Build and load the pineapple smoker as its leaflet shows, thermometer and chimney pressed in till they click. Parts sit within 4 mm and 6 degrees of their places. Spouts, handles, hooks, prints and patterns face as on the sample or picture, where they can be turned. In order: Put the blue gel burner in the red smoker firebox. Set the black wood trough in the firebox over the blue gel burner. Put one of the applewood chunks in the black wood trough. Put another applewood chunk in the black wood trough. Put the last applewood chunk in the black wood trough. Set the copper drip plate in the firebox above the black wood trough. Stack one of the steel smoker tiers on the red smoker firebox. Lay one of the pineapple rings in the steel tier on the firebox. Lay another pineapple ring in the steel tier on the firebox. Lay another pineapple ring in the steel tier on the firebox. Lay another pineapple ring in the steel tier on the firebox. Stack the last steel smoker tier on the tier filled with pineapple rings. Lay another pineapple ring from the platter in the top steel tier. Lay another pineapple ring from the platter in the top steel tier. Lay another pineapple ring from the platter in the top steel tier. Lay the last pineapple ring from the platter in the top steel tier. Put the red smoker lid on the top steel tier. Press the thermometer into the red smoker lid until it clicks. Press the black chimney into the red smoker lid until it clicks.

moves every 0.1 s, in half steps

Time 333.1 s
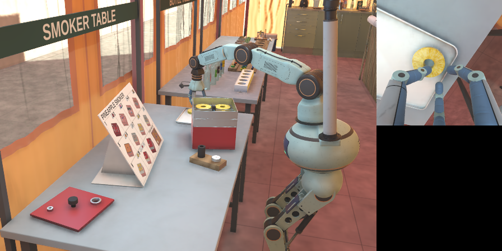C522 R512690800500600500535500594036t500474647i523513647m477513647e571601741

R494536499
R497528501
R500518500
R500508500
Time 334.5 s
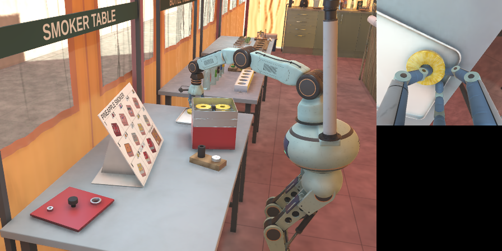C522 R511696800500600500535500594029t500476647i518510647m480512647e571606742

Ri496498497m508495497
Ri495497497
R500496500i496497498
R500488500m506495498
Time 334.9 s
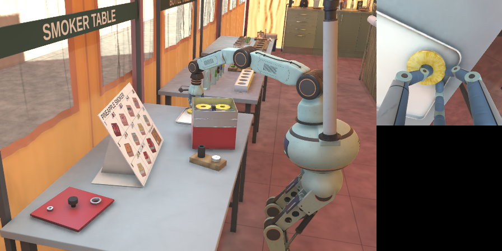C522 R511695800500600500535500594026t500478647i517510646m482511647e571606742

R500478500m505495498
R502470496
R502462481500502500500
R503456462501504498500
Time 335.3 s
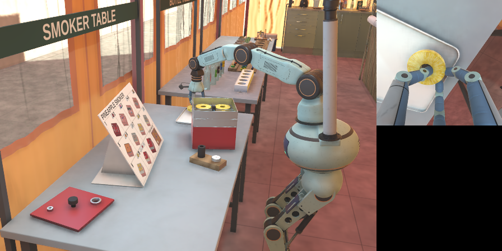C522 R512689798499600500536500593026t500478647i517510646m482511647e571599740

R505444436502506496500t500507497i496496498m507494497
R505434413504508497500t500506497i497497498m505495497
R505428402504510497500t500507497i496496498m506494497
R507426399503510495500t500508497i495496498m507494497
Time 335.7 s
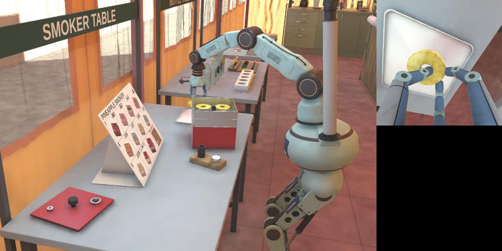C522 R513676782501600503541496591026t500478647i517510646m482511647e572577729

R508424397504512493500m507493496
R509424395505514494500
R507424394505514494500i495495497
R507424394505514494500
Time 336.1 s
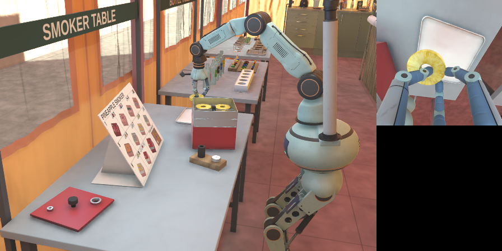C522 R515660759506600507549491587025t500478647i517510646m482510646e577559713

R508424397505514494500
R509426395505514494500
R508440388504516495500
R507458381504516495500
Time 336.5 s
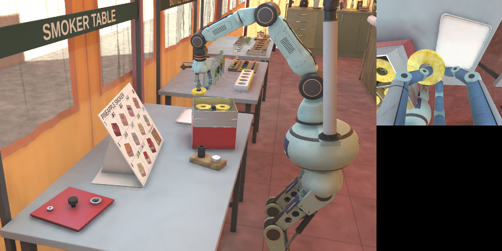C522 R517645736510599512558485580025t500478647i517509645m482510646e584547699

R508478379505514494500
R507494376504512495500
R508500375504512495500t500508497i497497499m505494498
R509500377504510495500i497496499m506494497
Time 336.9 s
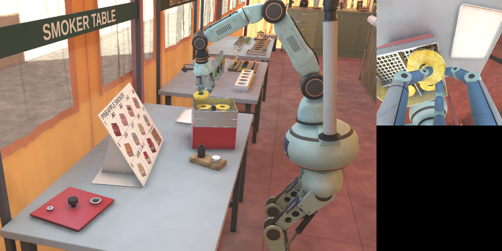C522 R519642710514598515564479574025t500478647i517509646m482510647e588543688

R508504393504508497500t500509496i496496498
R507508408503508499500i496495498m507493497
R506510425501506498500
R503510444t500508497i497496498m506494497
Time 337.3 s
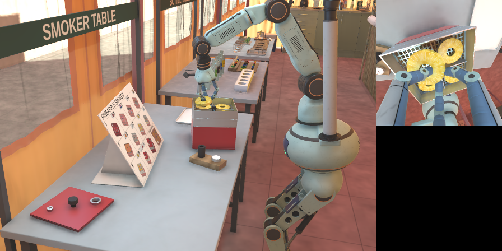C522 R521643689517597518568476569026t500478647i517509646m482510647e588542681

R502508468500502500500t500507497i498497499m505494497
R501504485i499497499m504495497
hold
R500500500498500499500t500507498m504495498
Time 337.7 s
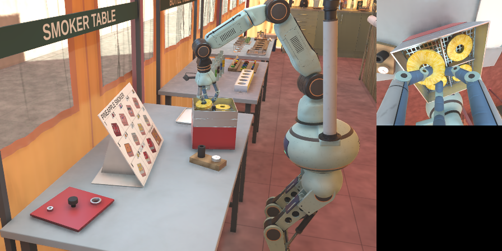C522 R521644684517597518568475569026t500477647i517509646m482510647e587543679

hold
hold
hold
R502514501499500502500
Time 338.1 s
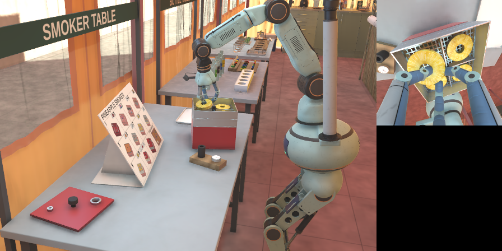C522 R521644684517597517568475569026t500477647i517509646m482510647e587543679

R505530503498498504500
R505536503497498505500
R502536501
R500530500
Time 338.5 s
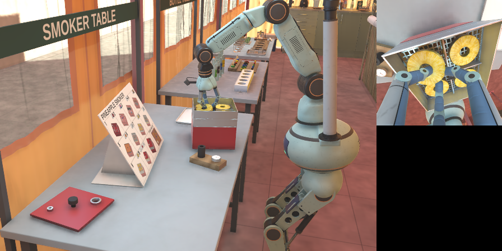C522 R522652685515598516568478570026t500477647i517509646m482510647e586544680

R500522500
R500514500
hold
hold
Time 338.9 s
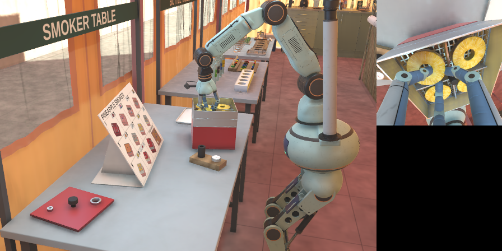C522 R522655685514598516568478570026t500477647i517509646m482510647e584545680

hold
R500502500t500504499i499499500m502497499
Rt500501500i499500500m501500500
Rt500498500i502501500m498501500
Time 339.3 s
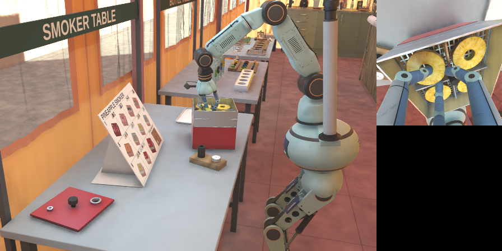C522 R522655685514598516568478570027t500477647i518510646m481511647e584545680

R500496500t500496500i504502500m496502500
R501490498
R501484498
R500476500t500500499
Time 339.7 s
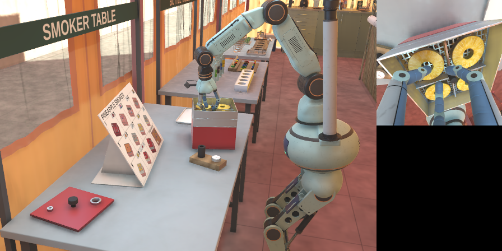C522 R522653685514598516568478570035t500473647i521512646m478513647e585544680

R500470500t500501499
R500470500
R500472500i501501500
R500484500
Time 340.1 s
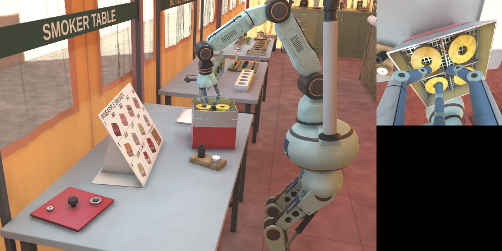C522 R522647685514598516568479570035t500474647i522512647m478513647e588542680

hold
R500500500
hold
hold
R501492503488498512500t500488500i510506500m490506499
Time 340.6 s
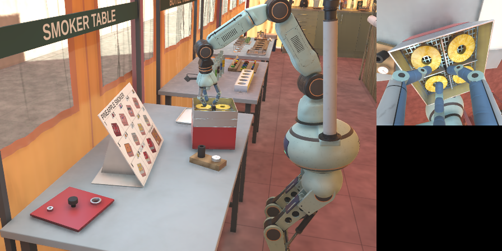C522 R522646685514598515568480570036t500474647i523513647m477513647e588542680

R501484503479496521500t500487500i512507500m488507499
R503476504479496521500
R504478502484496514500m495503500
R500486500489498508500
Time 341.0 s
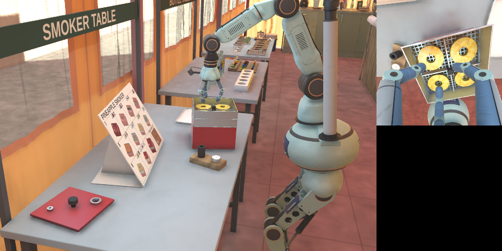C522 R522642685500600501568499573062t500461647i534520647m466520646e597537683

hold
hold
hold
hold
B501502500
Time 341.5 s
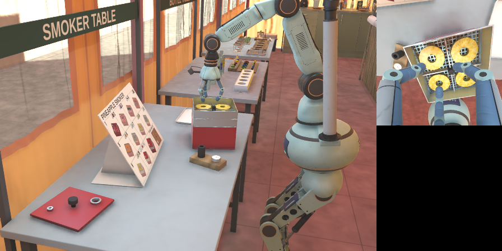C522 R522642685500600500568500573062t500461647i534520647m466520646e598537683

B501505500
R498500499 B502508500
B502510500
B503512500
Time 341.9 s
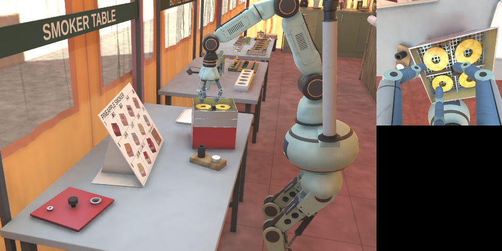C522 R520642681500600500568500573062t500461647i534520647m466520646e597537680

B503514501
B504516501
B505519500
B505521500
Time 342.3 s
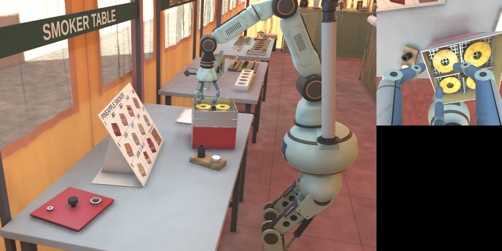C522 R516642675500600500568500573062t500461647i534520647m466520646e593537674

B505523500
B506525501
B507527501
B507529501
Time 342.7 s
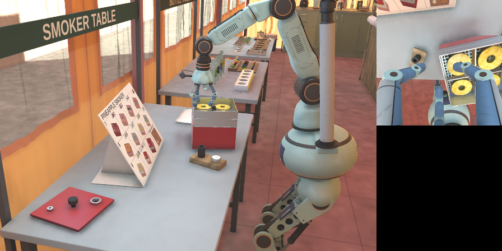C522 R511642664500600500568500574062t500461647i534520647m466520646e588537664

B507531500
B507532500
B508533501
B509534501
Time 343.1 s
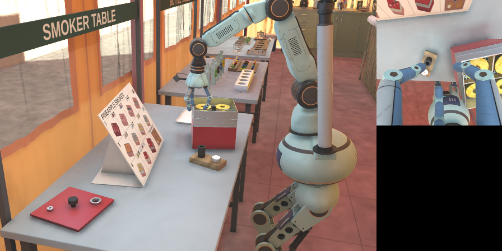C522 R505641651500600500568500574062t500461647i534520647m466520646e582537651

B509536501
B509537501
B509538501
B509539501
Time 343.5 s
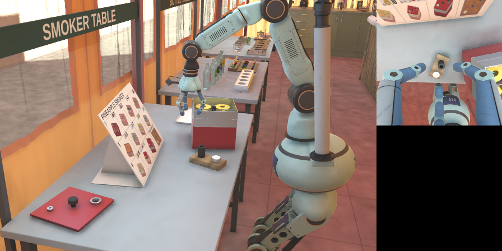C522 R497642636500600500567500574062t500461647i534520647m466520646e574537637

B509540500
B509540500
B510540501
B510540501
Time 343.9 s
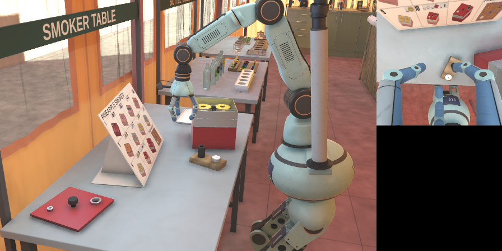C522 R489642619500600500567500574062t500461647i534520647m466520646e566537620

B510540501
B510540501
B509540501
B509539501
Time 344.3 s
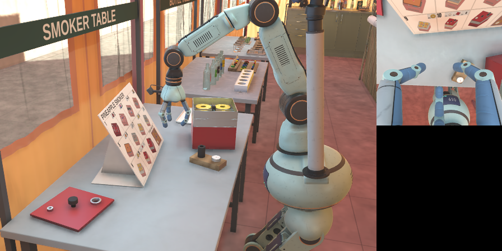C522 R481642603500600500567500574062t500461647i534520647m466520646e558537604

B509539501
B509539501
B509538500
B509536500
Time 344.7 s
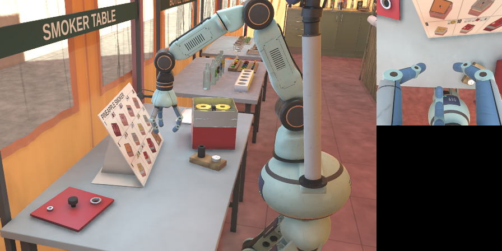C522 R473642588500600500567500574062t500461647i534520647m466520646e550537589

B509535501
B508534501
B508533501
B507531501
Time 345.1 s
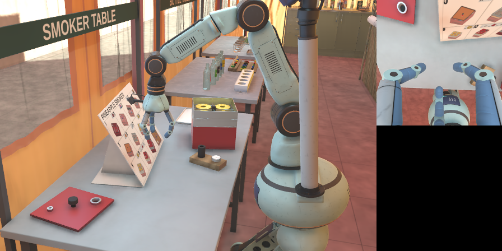C522 R466642574500600500567500575062t500461647i534520647m466520646e543537575

B507530501
B507527500
B506525500
B506524500
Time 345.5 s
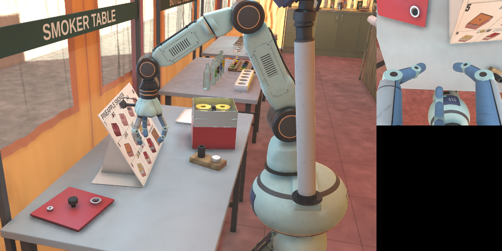C522 R461642563500600500567500575062t500461647i534520647m466520646e538537564

B505522501
B505520501
B504517500
B504515500
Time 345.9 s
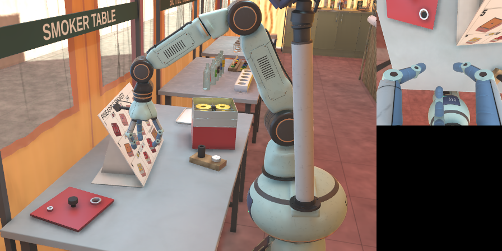C522 R457642555500600500567500575062t500461647i534520647m466520646e534537556

B503513500
B502511500
B502508500
B501505500
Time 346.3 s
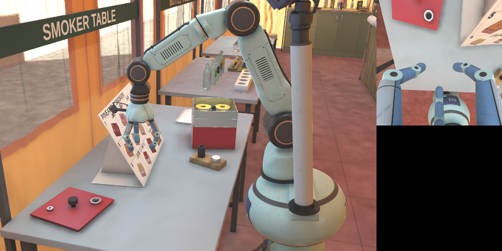C522 R455642551500600500566500575062t500461647i534520647m466520646e532537551

B501503500
hold
hold
hold
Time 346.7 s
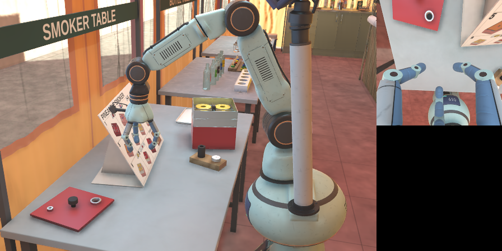C522 R455642551500600500566500575062t500461647i534520647m466520646e531537551

R479514497500496500500
R457532492500492500500
R432550489500484500500
R416558486500476500500
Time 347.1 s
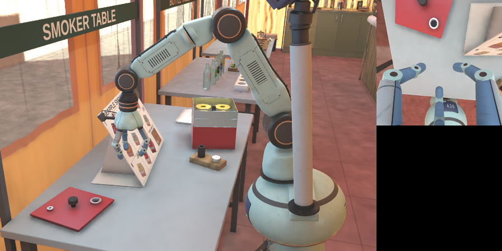C522 R444649549500600500560500580062t500461647i534520647m466520646e522542550

R410564485500472500500
R406568483499468502500
R404570482499468502500
R403570484501466503500
